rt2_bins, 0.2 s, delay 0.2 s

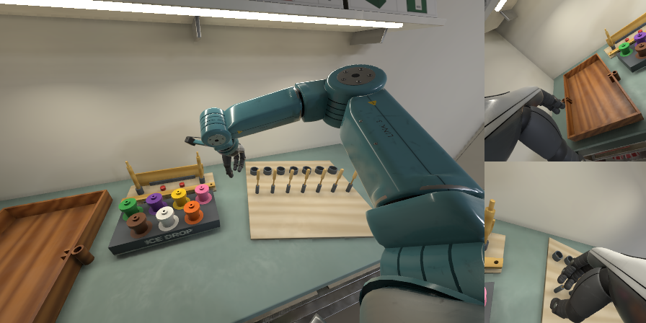R 542 -310 171, 0 1 -100, 41 -91 -1, 25, tips 15 28 123, 24 68 124, 6 68 124. L 388 391 315, 0 0 -100, -100 0 0, 96, tips 15 12 123, 21 -106 124, 4 -106 125. Base. Head -38 33. Camera 171 -55 503, 66 -52 -54, -62 -79 0

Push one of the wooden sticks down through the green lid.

0 126 97 124 127 127 135 172 128 128 128 128 128 128 128 128 128 128 128 128 128 128 128 0 128 128 128 128 128 128 128 128 128 128 128 128 128 128
